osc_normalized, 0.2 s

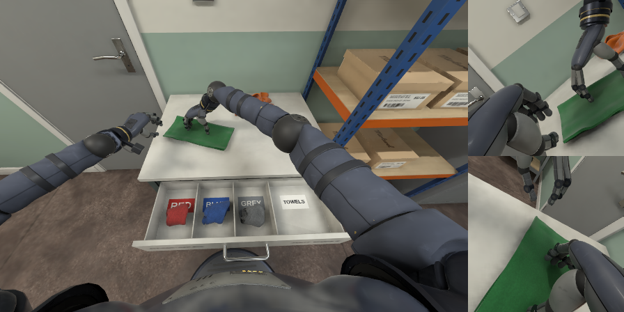R 670 112 826, 1 2 -100, 38 93 2, 80, tips 15 -1 125, 21 94 125, 4 94 125, -12 95 122, -27 96 107. L 636 266 875, 53 -21 -82, -76 31 -58, 27, tips 15 -26 125, 21 -67 126, 4 -68 125, -12 -68 121, -27 -70 109. Base. Head -5 52. Camera 125 -6 1313, 61 -5 -79, -9 -100 0

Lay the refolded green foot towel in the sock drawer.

[0.001, 0.001, -0.017, 0.000, 0.000, 0.000, -0.66, 0.000, 0.000, 0.000, 0.000, 0.000, 0.000, 0.000, 0.000, 0.000, 0.000, 0.000, 0.000, 0.000, 0.000, 0.000, 0.000, 0.000, 0.000, 0.000, 0.000, 0.000, 0.45, 0.000, 0.000, 0.000, 0.000, 0.000, 0.000, 0.000, 0.000, 0.000, 0.000, 0.000, 0.000, 0.000, 0.000, 0.000, 0.000, 0.000, 0.000, 0.000, 0.000]
